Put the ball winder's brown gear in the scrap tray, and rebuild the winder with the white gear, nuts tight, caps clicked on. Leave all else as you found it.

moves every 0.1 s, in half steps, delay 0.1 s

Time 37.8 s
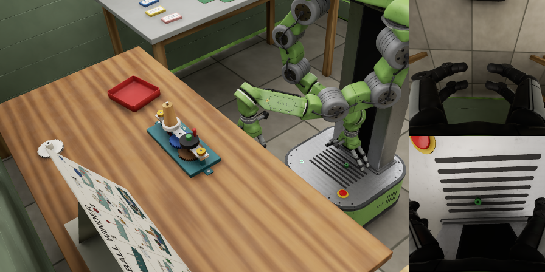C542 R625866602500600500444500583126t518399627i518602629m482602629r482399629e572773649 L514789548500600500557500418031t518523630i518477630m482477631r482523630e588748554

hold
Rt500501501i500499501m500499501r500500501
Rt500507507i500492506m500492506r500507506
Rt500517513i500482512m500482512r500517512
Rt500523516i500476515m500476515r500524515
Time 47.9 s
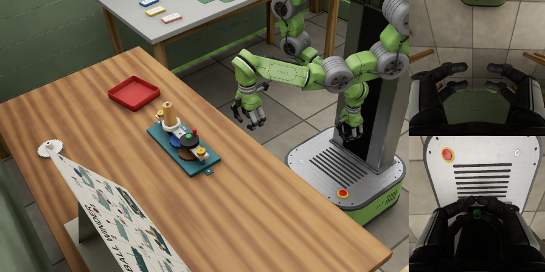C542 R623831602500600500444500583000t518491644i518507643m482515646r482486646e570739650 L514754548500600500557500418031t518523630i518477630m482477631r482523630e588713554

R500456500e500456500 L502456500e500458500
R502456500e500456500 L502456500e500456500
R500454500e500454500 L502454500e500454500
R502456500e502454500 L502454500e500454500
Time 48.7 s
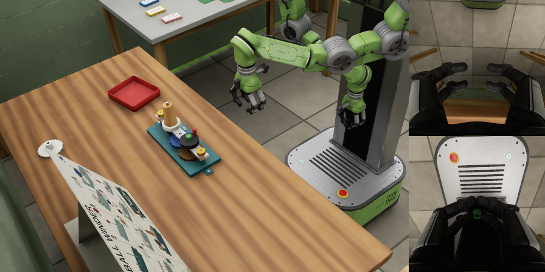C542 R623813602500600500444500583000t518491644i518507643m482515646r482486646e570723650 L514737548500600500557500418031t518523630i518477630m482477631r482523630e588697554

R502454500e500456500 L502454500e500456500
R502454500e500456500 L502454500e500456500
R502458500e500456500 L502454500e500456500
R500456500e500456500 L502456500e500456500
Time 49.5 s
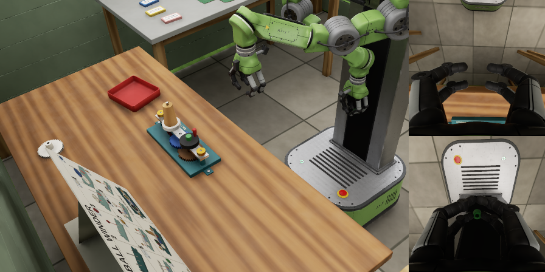C542 R623794602500600500444500583000t518491644i518507643m482515646r482486646e570703650 L514718548500600500557500418031t518523630i518477630m482477631r482523630e588677554

R502456500e500456500 L502456500e500456500
R502454500e500456500 L502452500e500454500
R502456500e500456500 L502454500e500456500
R502456500e500456500 L502456502e500456500
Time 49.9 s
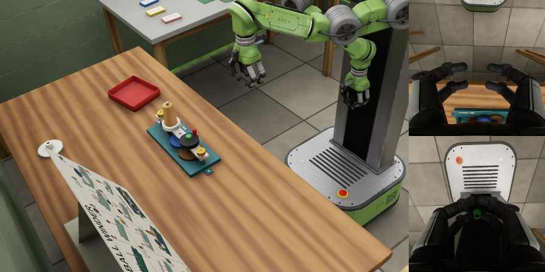C542 R623785602500600500444500583000t518491644i518507643m482515646r482486646e570694650 L514709548500600500557500418031t518523630i518477630m482477631r482523630e588668554

R500458500e500456500 L502456500e500456500
R502456500e500456500 L502454500e500456500
R502456500e500456500 L502456500e500458500
R502456500e500458500 L502456502e500458500
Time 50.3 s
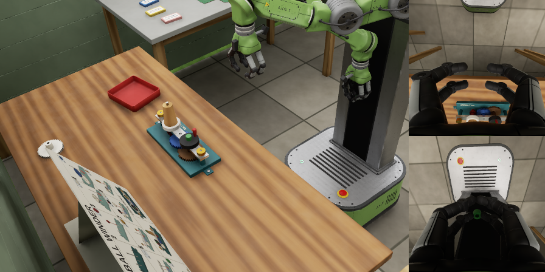C542 R623776602500600500444500583000t518491644i518507643m482515646r482486646e570685650 L514700548500600500557500418031t518523630i518477630m482477631r482523630e588659554

R500458502e500458500 L502458500e500458500
R500462502e500458500 L502460500e500460500
R502466500e502460498 L502466500e500464500
R502472500e504466498 L502470502e500468500
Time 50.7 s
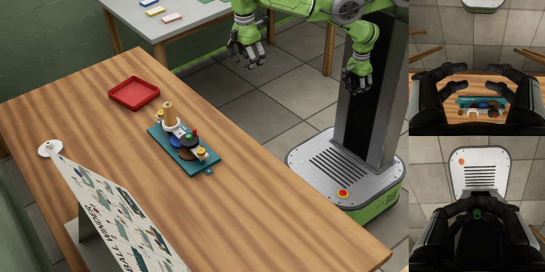C542 R623769602500600500444500583000t518491644i518507643m482515646r482486646e570676650 L514693548500600500557500418031t518523630i518477630m482477631r482523630e588651554

R502478500e502474500 L502478500e500476500
R500486502e500484500 L502484500e500486500
hold
hold
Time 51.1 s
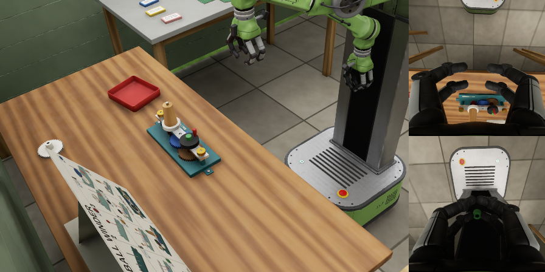C542 R623766602500600500444500583000t518491644i518507643m482515646r482486646e571672650 L514689548500600500557500418031t518523630i518477630m482477631r482523630e588648554

hold
hold
R489498493 L515500490t500496500i500505500m500505500r500495500
R474498483502500500500 L528502475
R449496469e503500508 L550504455t500496500i500505500m500505500e545508485
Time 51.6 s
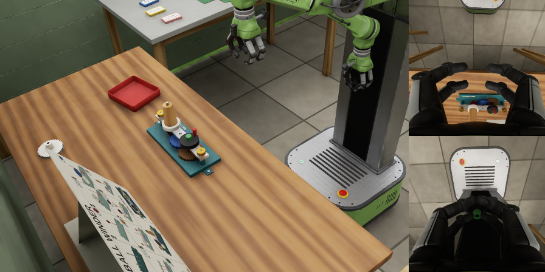C542 R621765601500600500444500583000t518491644i518507643m482515646r482486646e571672651 L516690547500600500557500418027t518522630i518479630m482479631r482521630e590649554

R429494459e505500514 L568506437t500497500i500503500r500497500e560504482
R415494452e517494526 L583508423
R410494449 L586510421t500501499i500502499m500503499r500498499
R408492447 L586510419t500498499i500506498m500506498r500494498
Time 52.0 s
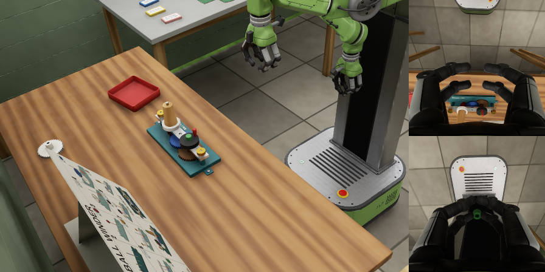C542 R608765594501600501444500583000t518491644i518507643m482515646r482486646e573672654 L527691535500600500557500418020t518518630i518483630m482482631r482518630e600650551

R408492445 L586510419t500501500i500501500m500501500r500499500
R406492445 L586510419t500498500i500503499m500503499r500497499
R406492447 L584510421t500499501i500497501m500497501r500502501
R407488451498502502500 L579508426r500502501
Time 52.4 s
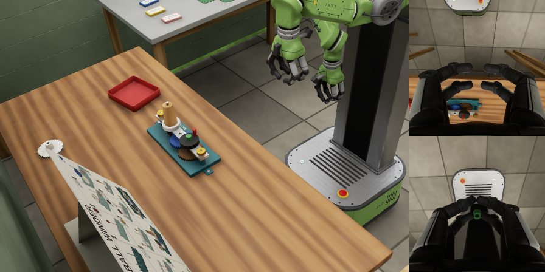C542 R587763582501600501444500583000t518491644i518507643m482515646r482486646e581672651 L546693517499600500557501418016t518518630i518486629m482486630r482515629e614654547

R407484457498506502500 L570508435
R406470469498512504500 L550504455
R406458482500518504500 L530502475
R407450491500524504500 L513500491
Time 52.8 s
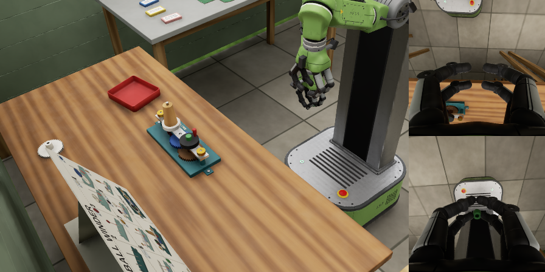C542 R568759574501600500449500586000t518491644i518507643m482515646r482486646e582672645 L559695505500600500557501418018t518517631i518483630m482483630r482517630e619656546

R405446496500526502500
R407444497500528502500
R407442497500526502500
R413440497502524502500
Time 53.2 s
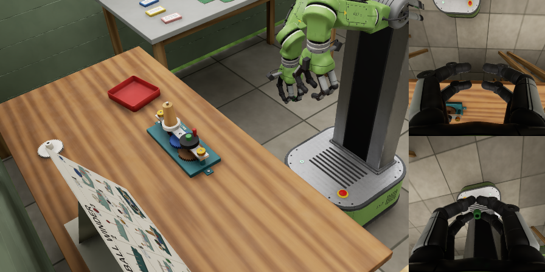C542 R549748573501600500465501594000t518491644i518507643m482515646r482486646e581670640 L559695504500600500557500418018t518517631i518483630m482483630r482517630e619656546

R423432496502522502500
R447418497502516502500
R472406499500510502500
R490398499
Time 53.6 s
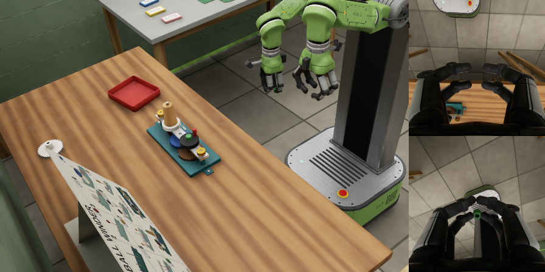C542 R535734572501600500478500598000t518491644i518507643m482515646r482486646e578667636 L559695504500600500557500418018t518517631i518483630m482483630r482517630e619656546

R498398500
R502410500
R502430500
R502460500
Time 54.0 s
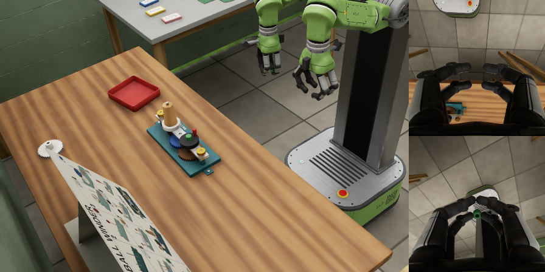C542 R534715572500600499479501598000t518491644i518507643m482515646r482486646e578661635 L560695504500600500557500418018t518517631i518483630m482483630r482517630e619656546

R502484500
R502496500 L500498502
hold
hold
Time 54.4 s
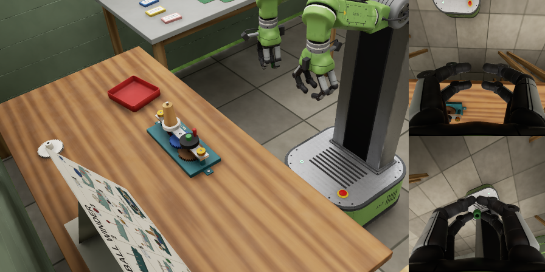C542 R534712572500600500479500598000t518491644i518507643m482515646r482486646e577660635 L559695504500600500557500418018t518517631i518483630m482483630r482517630e619656546

hold
hold
hold
L500500502
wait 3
B502500500
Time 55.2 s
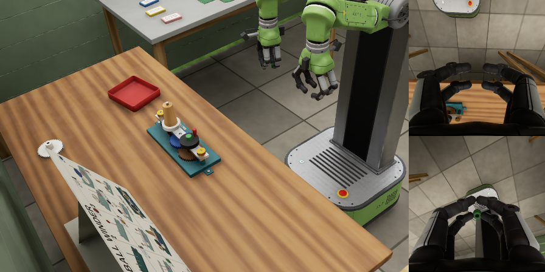C542 R534712572500600500479500598000t518491644i518507643m482515646r482486646e577660635 L559695504500600500557500418018t518517631i518483630m482483630r482517630e619656546

B507500500
B516500500
B525500500
B534500501
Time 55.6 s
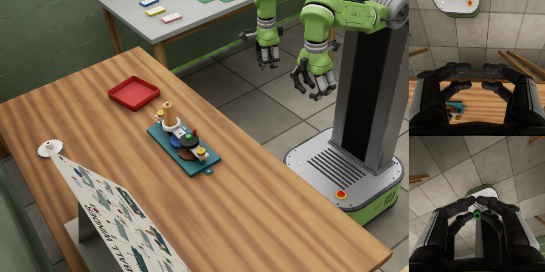C542 R532711570500600500479500598000t518491644i518507643m482515646r482486646e575660633 L557695503500600500557500418018t518517631i518483630m482483630r482517630e617656545

B541499501
B547499501
B552499501
B556500501
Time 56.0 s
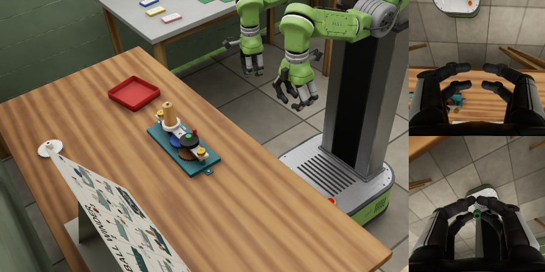C542 R514712559500600500479500598000t518491644i518507643m482515646r482486646e557660621 L539695491500600500557500418018t518517631i518483630m482483630r482517630e599656533

B559499501
B560499501
B560499502
B559500501
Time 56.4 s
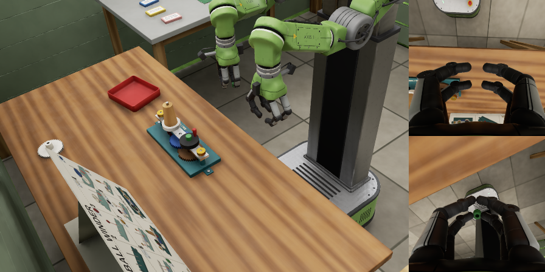C542 R494712545500600500478500598000t518491644i518507643m482515646r482486646e537660608 L519695477500600500558500418018t518517631i518483630m482483630r482517630e579656520

B556500501
B552499501
B547499501
B541500501
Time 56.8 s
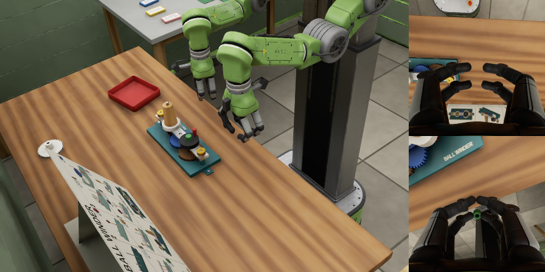C542 R476712532501600500478500598000t518491644i518507643m482515646r482486646e519660596 L502695465500600500558500418018t518517631i518483630m482483630r482517630e562656508

B534500501
B525500501
B517500500
B508500500
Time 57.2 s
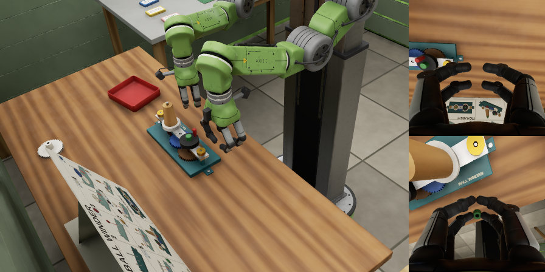C542 R467712526501600500478500598000t518491644i518507643m482515646r482486646e510660589 L492695458500600500558500419018t518517631i518483630m482483630r482517630e553656501

hold
hold
hold
hold
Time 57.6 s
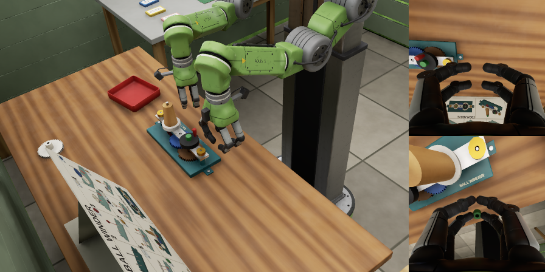C542 R467711526500600500478500598000t518491644i518507643m482515646r482486646e509660589 L493695458500600500558500419018t518517631i518483630m482483630r482517630e552656501

hold
hold
hold
hold
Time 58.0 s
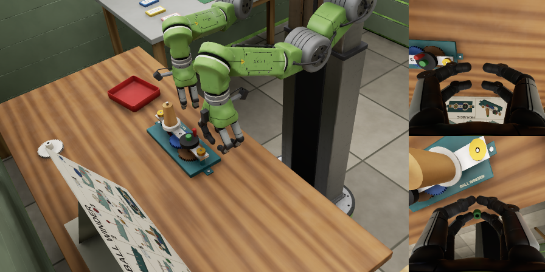C542 R466712525501600500478500598000t518491644i518507643m482515646r482486646e509660589 L492695458500600500558500419018t518517631i518483630m482483630r482517630e552656501

hold
hold
hold
hold
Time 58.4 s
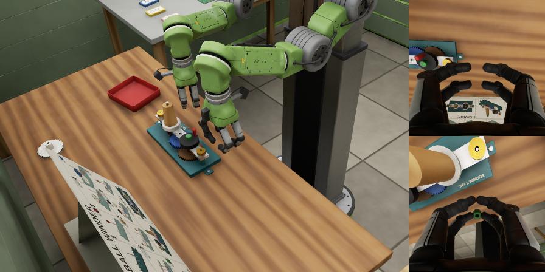C542 R467711526500600500478500598000t518491644i518507643m482515646r482486646e509660589 L492695458500600500558500419018t518517631i518483630m482483630r482517630e552656501

R502504502
R505510506500500502500
R507518509498500504500
R511526513497500510500
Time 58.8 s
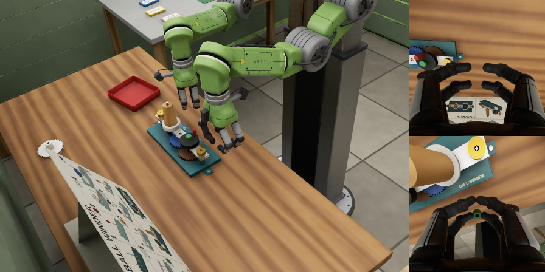C542 R467714526499600500478500598000t518491644i518507643m482515646r482486646e510661590 L492695458500600500558500419018t518517631i518483630m482483630r482517630e552656501

R514530515496500519500
R516530514495502529500
R515522512492502535500
R513512511492500537500
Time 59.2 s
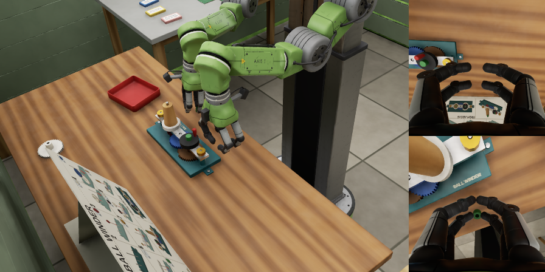C542 R469719529481598496479499598000t518491644i518507643m482515646r482486646e515665599 L492695458500600500558500419018t518517631i518483630m482483630r482517630e552656501

R511504507492500539500
R510500503492500539500
R510498503490500539500
R508496503490500537500
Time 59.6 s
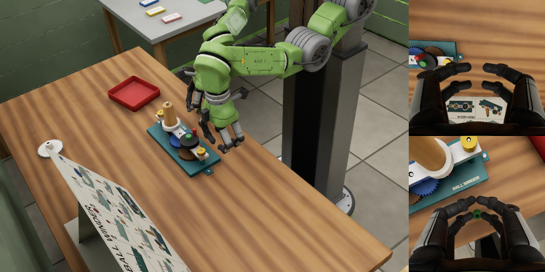C542 R470719529455589491479500598000t518491644i518507643m482515646r482486646e516666610 L492695458500600500558500419018t518517631i518483630m482483630r482517630e552656501

R509498505492500539500
R508498503492500539500
R510500503492498539500
R510500503492498539500
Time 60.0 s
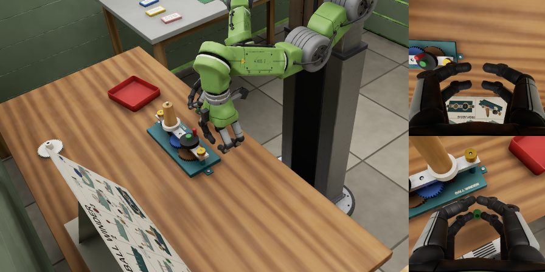C542 R471719530433573486479500598000t518491644i518507643m482515646r482486646e512667615 L492695458500600500558500419018t518517631i518483630m482483630r482517630e552656501

R510500503492500539500
R508500503492500537500
R508502503492500537500
R508502501492500537500
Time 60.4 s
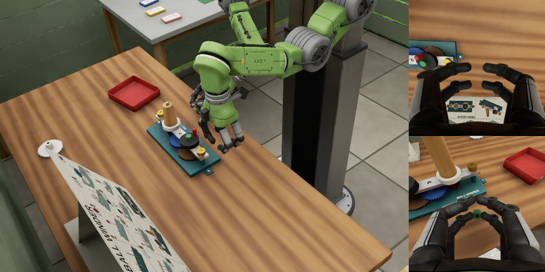C542 R472718530416552482478500598000t518491644i518507643m482515646r482486646e508669614 L492695458500600500558500419018t518517631i518483630m482483630r482517630e552656501

R508506501493500531500
R506512501494500521500
R504518502497500510500
R502522502
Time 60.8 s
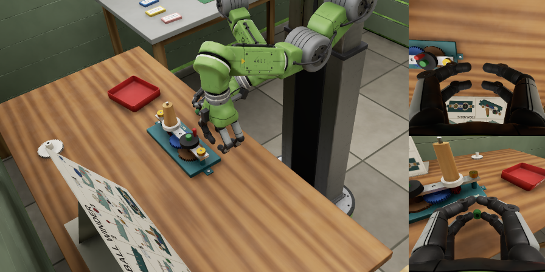C542 R473720530409537480478500598000t518491644i518507643m482515646r482486646e507671611 L492695458500600500558500419018t518517631i518483630m482483630r482517630e552656501

R502520502
R500520504
R500514502500500500500
R502510500
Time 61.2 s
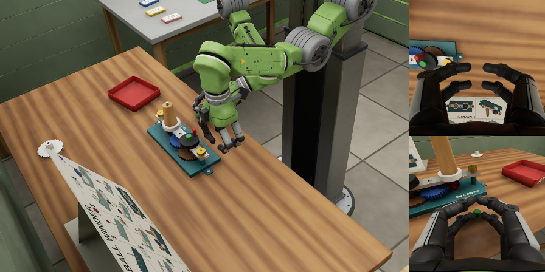C542 R473724530409536480478500598000t518491644i518507643m482515646r482486646e507672610 L492695458500600500558500419018t518517631i518483630m482483630r482517630e552656501

hold
hold
Rt500497501i500504501m500496498r500504498
Rt500491502i500511503m500503500r500497500
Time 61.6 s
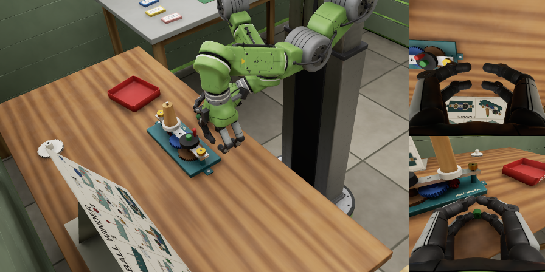C542 R473725530409536480478500598000t518491644i518507643m482515646r482486646e507672609 L492695458500600500558500419018t518517631i518483630m482483630r482517630e552656501

Rt500487502i500515503m500508500r500492500
Rt500489502i500513503m500508501r500491501
Ri500508501
Rr500497500
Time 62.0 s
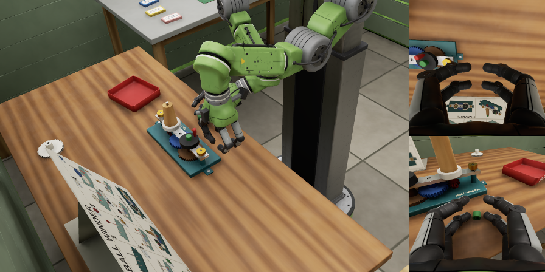C542 R473725530409536480478500598027t518478646i518521646m482521646r482478646e507672609 L492695458500600500558500419018t518517631i518483630m482483630r482517630e552656501

Rm500501500
R500498502
R500488502
R500478502
R500468500501500494500
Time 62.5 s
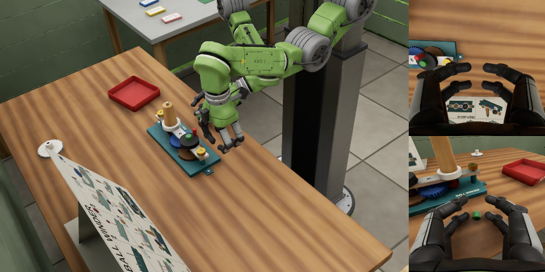C542 R473723530409537480478500598030t518477647i518523646m482523647r482477646e507671610 L492695458500600500558500419018t518517631i518483630m482483630r482517630e552656501

R498464500503500486500
R496474500506500475500
R494486501507500467500
R494494499508500463500
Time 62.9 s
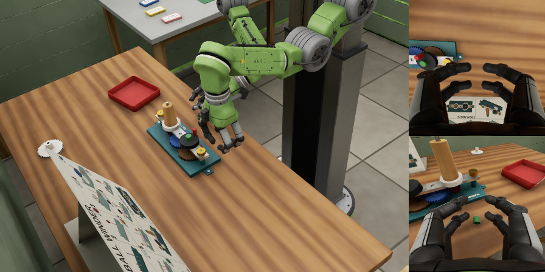C542 R472718530415548481478500598030t518477647i518523646m482523647r482477646e508669614 L492695458500600500558500419018t518517631i518483630m482483630r482517630e552656501

R494498499508500461500
R494498499508500461500
R494498499508500463500
R494498499508500463500
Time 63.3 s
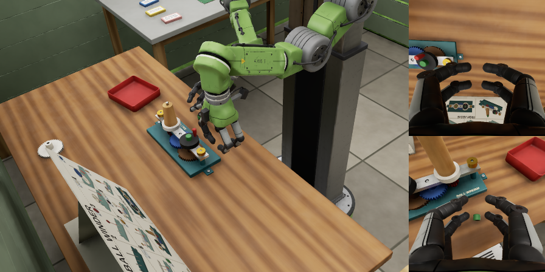C542 R471719530431571485479500598030t518477647i518523646m482523647r482477646e512667615 L492695458500600500558500419018t518517631i518483630m482483630r482517630e552656501

R494500499508500461500
R494500499508500461500
R494500499508500463500
R494502501508500463500
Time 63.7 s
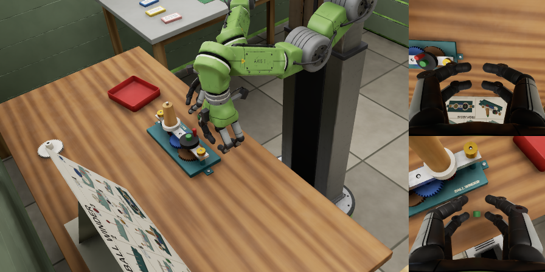C542 R470719529453588490478500598030t518477647i518523646m482523647r482477646e516666610 L492695458500600500558500419018t518517631i518483630m482483630r482517630e552656501

R494502501508500461500
R494502501508500461500
R494502499508500463500
R494504499508500465500
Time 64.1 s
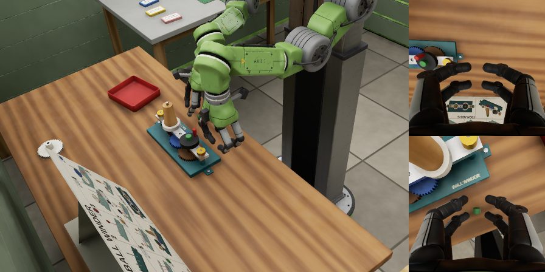C542 R470720529478597495478500598030t518477647i518523646m482523647r482477646e516665600 L492695458500600500558500419018t518517631i518483630m482483630r482517630e552656501

R496502500507500467500
R498500500506500475500
R500500502503502486500
R500500502501502494500
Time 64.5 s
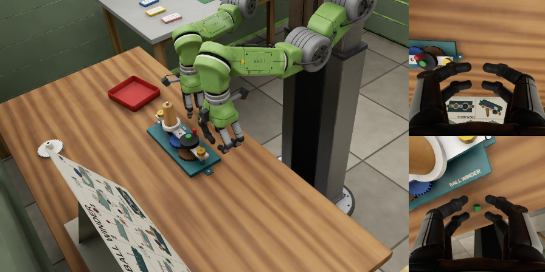C542 R469721529497600499478500598030t518477647i518523646m482523647r482477646e513664594 L492695458500600500558500419018t518517631i518483630m482483630r482517630e552656501

hold
hold
hold
R498504498500496500500t500502500i500498500m500498500r500502500
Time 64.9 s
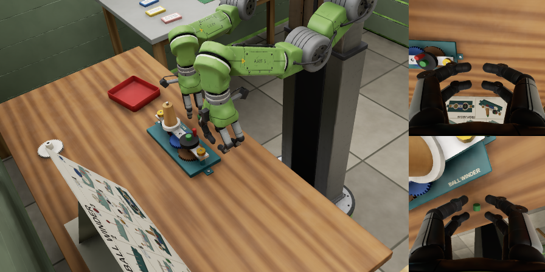C542 R469721529500600500479500598030t518477647i518523646m482523647r482477646e512664593 L492695458500600500558500419018t518517631i518483630m482483630r482517630e552656501

R494512497500494500500t500504499i500496499m500495499r500504499
R496524498t500501500i500498500m500498500r500501500
R498534500r500501500
R502532502r500500501
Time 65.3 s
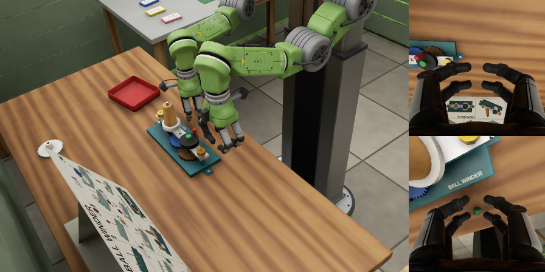C542 R468725528500600500476500597025t518480646i518521646m482520646r482479646e511665592 L492695458500600500558500419018t518517631i518483630m482483630r482517630e552656501

R502522502
R502510502
Rt500503500i500498500m500497500r500503500
R500502502500498500500t500505500i500495500m500495500r500505500
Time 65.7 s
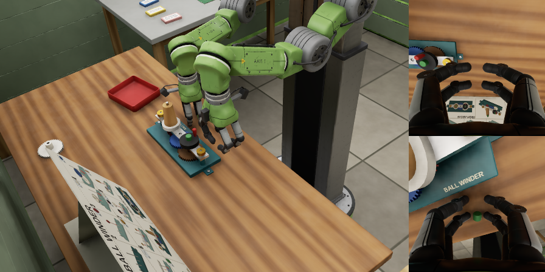C542 R468729528500600500476500597026t518479647i518521646m482520647r482479647e511666592 L492695458500600500558500419018t518517631i518483630m482483630r482517630e552656501

Rt500505500
Rt500505500i500495500m500495500r500505500
Rt500505500i500495500m500495500r500505500
Ri500495500m500499500
